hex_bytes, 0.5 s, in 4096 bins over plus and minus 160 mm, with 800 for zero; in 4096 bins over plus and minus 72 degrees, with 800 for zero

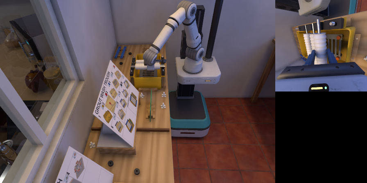R 36 797 1137, 5 77 63, -5 63 -77, 39. Base. Camera 964, -5 67 74, 100 8 0

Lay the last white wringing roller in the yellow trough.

7DD89A8DF80380C7FFFFF800800800
